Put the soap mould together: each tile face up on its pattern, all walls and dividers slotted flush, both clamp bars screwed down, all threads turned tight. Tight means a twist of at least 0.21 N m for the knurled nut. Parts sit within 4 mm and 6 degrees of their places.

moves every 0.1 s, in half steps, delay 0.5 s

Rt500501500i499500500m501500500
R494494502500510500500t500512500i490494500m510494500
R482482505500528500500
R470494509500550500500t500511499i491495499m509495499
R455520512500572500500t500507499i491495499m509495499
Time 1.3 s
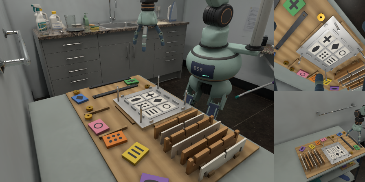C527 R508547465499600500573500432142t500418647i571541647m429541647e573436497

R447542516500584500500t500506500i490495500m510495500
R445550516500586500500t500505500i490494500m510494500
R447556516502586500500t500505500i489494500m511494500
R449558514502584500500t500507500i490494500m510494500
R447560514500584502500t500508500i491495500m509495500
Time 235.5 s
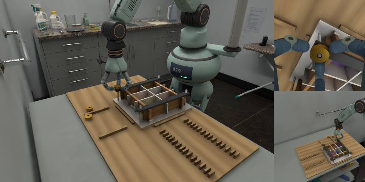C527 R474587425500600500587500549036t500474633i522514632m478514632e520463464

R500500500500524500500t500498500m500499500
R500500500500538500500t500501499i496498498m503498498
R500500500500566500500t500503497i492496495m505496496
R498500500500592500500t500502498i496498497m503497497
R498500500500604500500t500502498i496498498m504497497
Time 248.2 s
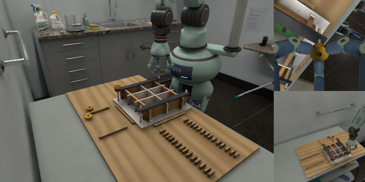C527 R523579455500600500582500557024t500480631i517509632m482509632e546437481

R500508500
hold
R500502500
hold
hold
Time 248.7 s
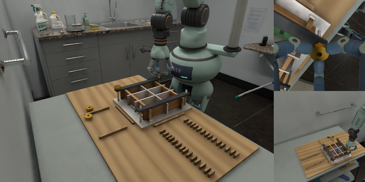C527 R523583455500600500582500557024t500480631i517509632m482509632e543439478

R500504500500504500500
R500510500500516500500
R500508500500554502500
R500502500500590502500
R500502500500606500500
R500502500500610500500
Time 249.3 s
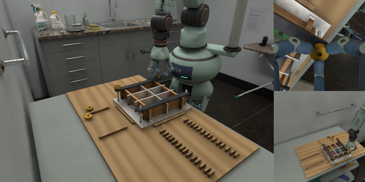C527 R523584455500600500582500557024t500480631i517509632m482509632e543440478

R500502500500610500500
R500502500500610500500
R500502500500610500500
R500502500500610500500
R500502500500610500500
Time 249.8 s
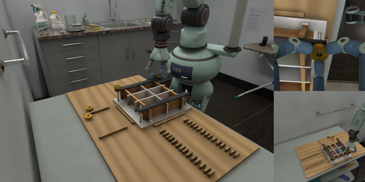C527 R523586455500600500600500502024t500480631i517509632m483510632e542441477

R500502500500612500500
R500502500500608500500
R500502500500610500500
R500502500500608500500
R500502500500608500500
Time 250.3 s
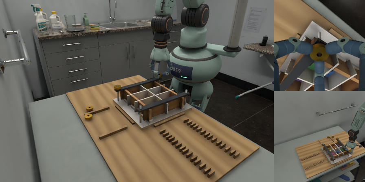C527 R523586455499600500553500415024t500480631i517509632m483510632e542441476

R500502500500608500500
R500502500500610500500
R500502500500608500500
R498502500500610500500
R498502500500608500500
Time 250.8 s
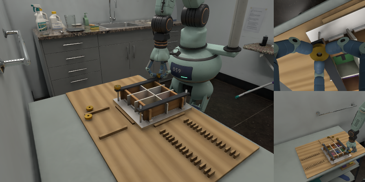C527 R523586455499600500453499412024t500480631i517509632m483510632e542441476

R500502500500610500500
R500502500500612500500
R500502500500608500500
R500502500500610500500
R498502500500610500500
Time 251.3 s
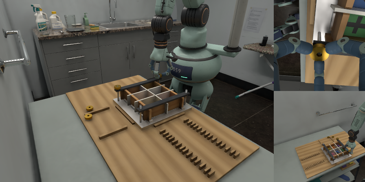C527 R523586455499600500400499494024t500479631i517509632m483510632e542441476

R498502500500608502500
R500502500500608502500
R500502500500610500500
R498502500500604500500
R498502500500564500500
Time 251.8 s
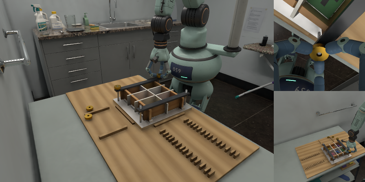C527 R523586455500600500445500583024t500479631i517509632m483510632e542441476

hold
hold
hold
R500502500500496500500t500503499i495498498m505498498
R500502500500486500500t500499500i499500500m501500500
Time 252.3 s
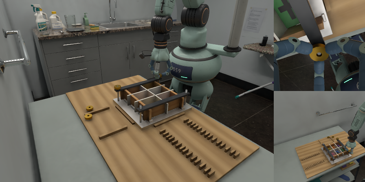C527 R523586455500600500541500591024t500479631i517509631m482510632e542441476

R498502500500450500500t500498500i502501500m498501500
R498502500500414500500t500496500i504502500m497502500
R500502500500398500500t500496500m497503500
R500500500500396500500m498502500
R500500500500396500500i502501500
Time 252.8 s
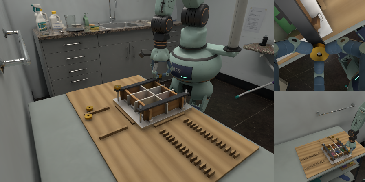C527 R523586455500600500549500587024t500479631i517509632m482510632e542441476

R500500498500398500500t500499501i502502501
R500500498500398500500m499501500
R500500500500398498500
R500502500500396498500
R500502500500396500500
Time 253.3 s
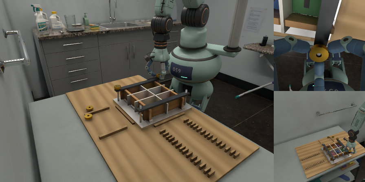C527 R523586455499600500469500595033t500475631i521511632m478512632e542441476

R500500500500396500500
R500500500500396500500
R500500500500396500500
R500500500500398500500
R500500500500398500500
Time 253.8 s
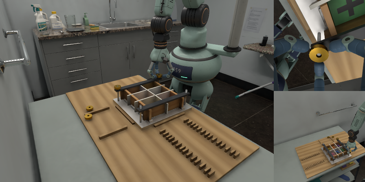C527 R523586455500600500404500528036t500474632i522513633m477513632e541441476

R500500500500396500500
R500500500500398498500
R500500500500396498500
R500500500500398500500
R500500500500398500500
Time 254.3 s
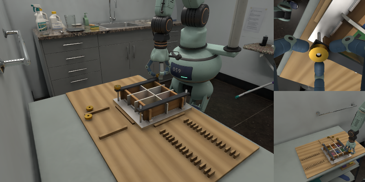C527 R523586455499600500423499436036t500474632i522513633m477513632e542441476

R500500500500398500500
R500500500500398500500
R500500500500396500500
R500500500500398500500
R500502500500398500500
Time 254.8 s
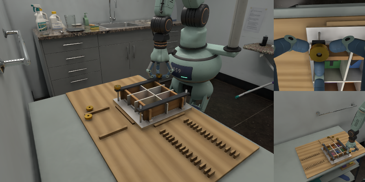C527 R523586455500600500511500401036t500474632i522513633m477513632e541441476

R500502500500396500500
R500500500500394500500
R500500500500398500500
R500500500500398500500
R500500500500402500500
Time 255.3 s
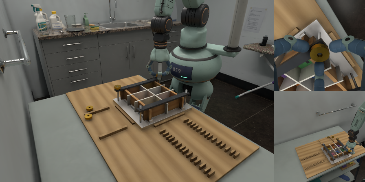C527 R523586455500600500588500452036t500474632i522513633m477513632e541441476

R500500500500442500500
R500500500500480500500
hold
hold
R500500500498502500500t500506500i496497500m504498500
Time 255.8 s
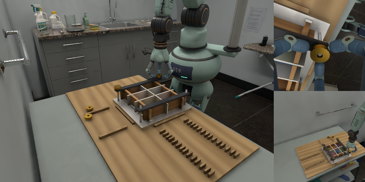C527 R523587455500600500589500546036t500474632i522513633m477513632e541442476

R500500502498506500500
R500500502500510500500i496497500
R500500500500514500500t500503500i495498500m504498500
R500500498500524500500i499500500m501499500
R500500500500538500500t500499499i498499498m501499499
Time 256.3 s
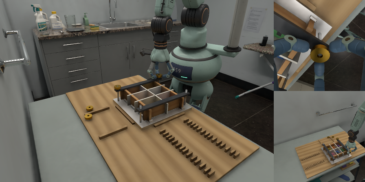C527 R523587455500600500579500561036t500474632i522513633m477513632e541442476

R500500500500566500500t500501498i494497496m504496497
R500500500500592500500t500502497i493496495m506496496
R500500500500604500500t500504498
R500500500500606500500i493497496
R500500500500606500500t500504498i492497496m506496497
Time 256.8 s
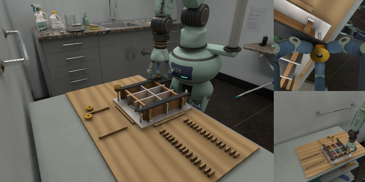C527 R523586455500600499588501547026t500480633i519510633m481512633e541441476

R500500500500608500500m506496496
R500500500500606500500t500504498
R500500500500606500500
R500500498500606500500
R500500498500608500500
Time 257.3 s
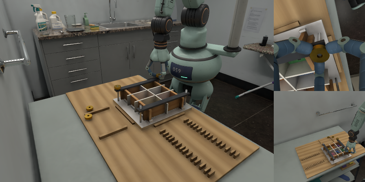C527 R523587455499600499592500461024t500480631i518509632m483510631e541441476

R500500500500606500500
R500500500500606500500
R498500500500606500500
R498500498500606500500
R500500498500608500500
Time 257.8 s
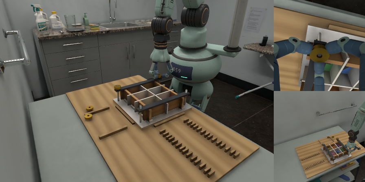C527 R523587455499600500516500401024t500480631i518509632m483510631e541442476

R500500500498604500500
R498500500500606500500
R498500500500606500500
R500500500500604500500
R500500500500606500500
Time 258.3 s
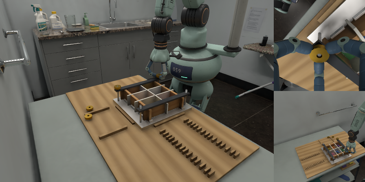C527 R523587455499600500425500433024t500479631i517509632m483509631e541442475

R498500500500608500500
R498500500500608500500
R500500500500606500500
R500500500500606500500
R500500500500608500500
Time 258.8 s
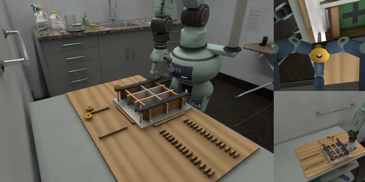C527 R523587455500600500404500526024t500479631i517509632m483509631e541442476

R500500500502606500500
R498500500502606500500t500505497i493496496m506496497
R500500500500598502500
R500500500500562502500
R500500500500522500500
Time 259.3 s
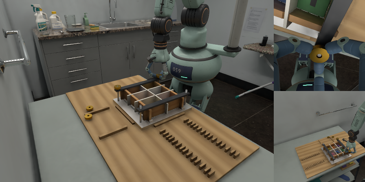C527 R523587455500600499472501596024t500479631i517509632m482509631e541442476

Rt500504498i494497497m505497497
Rt500503499i496498498m503498499
Rt500502499i497498498
R500500500500496500500t500501499i499499499m501499499
R500500500500486500500t500499500i501500500m499500500
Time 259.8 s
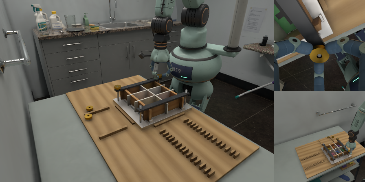C527 R523587455499600500547500588024t500480631i517508632m482509631e541442475

R500500500500450500500t500497500i502501500m497501500
R500500500500412500500t500496500i503502500m497502500
R500500500500394500500
R500500500500390500500i502501500
R500500500500390500500t500499500i502502500m499501500
R500500500500390500500m499501500
